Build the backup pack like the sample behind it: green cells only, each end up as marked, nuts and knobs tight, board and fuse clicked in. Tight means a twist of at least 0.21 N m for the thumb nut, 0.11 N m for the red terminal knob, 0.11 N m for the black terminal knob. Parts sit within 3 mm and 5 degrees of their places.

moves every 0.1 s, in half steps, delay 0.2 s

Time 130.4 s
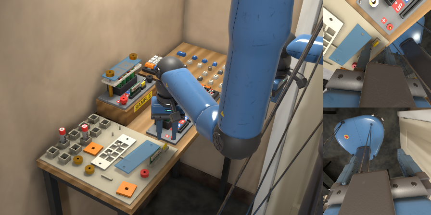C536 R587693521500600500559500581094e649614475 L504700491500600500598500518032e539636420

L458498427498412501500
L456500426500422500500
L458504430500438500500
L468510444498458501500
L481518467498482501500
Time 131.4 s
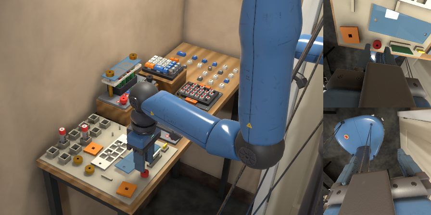C536 R587693521500600500559500581094e649614475 L490703467500600500552500585032e548635414

L502514499
L503520501501498502500
L503522501
L500524500
L500522500
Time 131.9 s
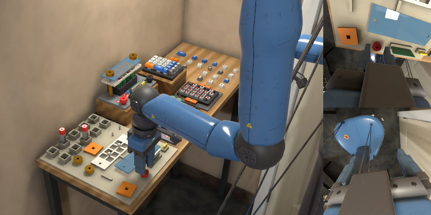C536 R587693521500600500559500581094e649614475 L490707467500600500551500586032e548635413

L500518500
L500514500
L500508500
hold
hold
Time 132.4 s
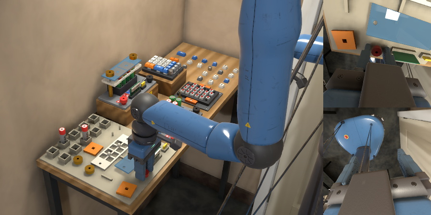C536 R587693521500600500559500581094e649614475 L490711467500600500551500586032e548635414

L500500500500500500487
hold
hold
hold
hold
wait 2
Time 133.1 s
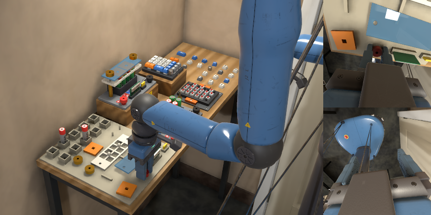C536 R587693521500600500559500581094e649614475 L490712467499600500551500586023e548635414

hold
L500486500
L501470502500494500500
L505452509500472500500
L511440519499450498500
L522452538499432498500
L530472557500420500500
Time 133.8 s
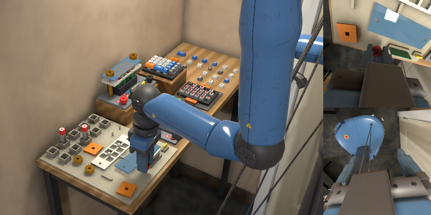C536 R587693521500600500559500581094e649614475 L491704468499600500538500592023e548635413

L533486562500414500500
L532496560500414500500
L532500560500414500500
L535500561500414500500
L537500564503414501500
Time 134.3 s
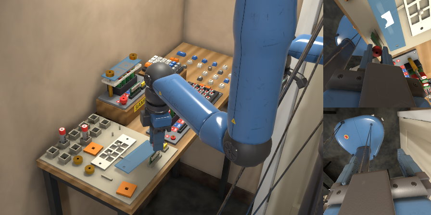C536 R587693521500600500559500581094e649614475 L500698485499600499455501589023e541636417

L537502569503416501500
L537504569500428500500
L534508564500446500500
L522516543502470499500
L512518521502490499500
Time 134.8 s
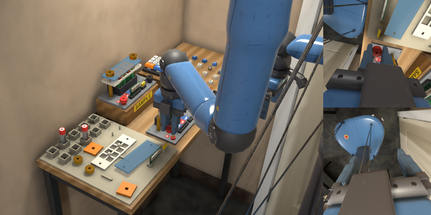C536 R587693521500600500559500581094e649614475 L510699503499600498408500539023e536636429

L504512507
hold
hold
hold
L500508500
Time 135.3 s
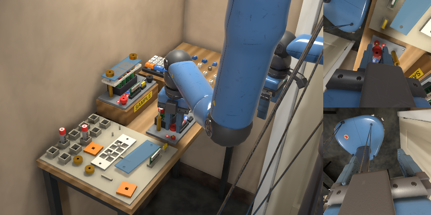C536 R587693521500600500559500581094e649614475 L511702506499600499406500535023e535636431

L500518500
L500522500501500502500
L499522498
L501518497
L500514500
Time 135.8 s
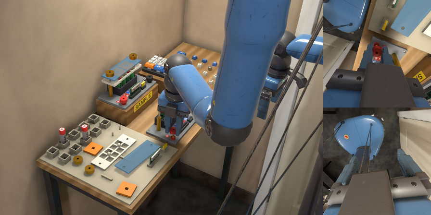C536 R587693521500600500559500581094e649614475 L511706506499600499406499535023e535636431

hold
hold
L501500502500546500500
L501500502499592498500
L501502502499608498500
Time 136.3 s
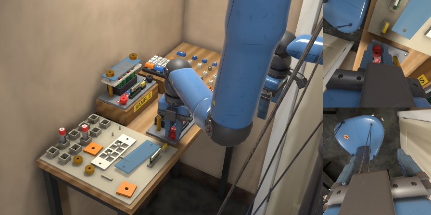C536 R587693521500600500559500581094e649614475 L511708506499600499408499540022e535636431

L501502502499610498500
L503502501499610498500
L502502499497610499500
L502502499497608499500
L503502498497610499500
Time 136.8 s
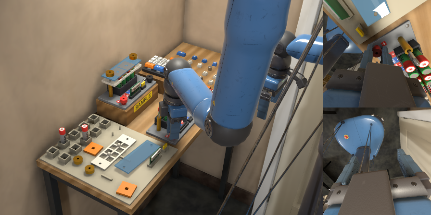C536 R587693521500600500559500581094e649614475 L511708506499600500496500600022e535636431

L503502498497610499500
L502502496497610499500
L502502496497610499500
L501502495496610500500
L501502495496610500500
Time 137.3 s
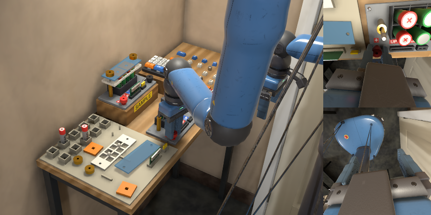C536 R587693521500600500559500581094e649614475 L511708507499600501585500553022e535636431

L501502495497608499500
L499502494497610499500
L499502494498610501500
L499502494498610501500
L497502495497610502500
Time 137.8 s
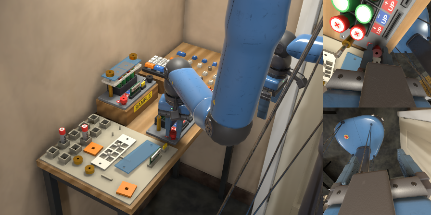C536 R587693521500600500559500581094e649614475 L512708507499600501589501454022e535636431

L497502495497608502500
L495502496498608501500
L495502496498610501500
L495502496497610502500
L495502499498610501500
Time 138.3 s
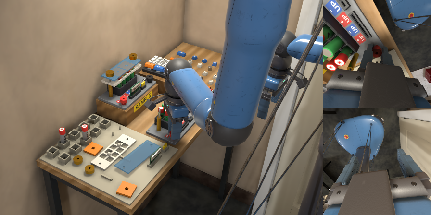C536 R587693521500600500559500581094e649614475 L512708506500600500505500400022e535636431

L495502499498610501510
L495502499498610501500
L496502500498602501500
L496502500498562501500
L498500501498514501500
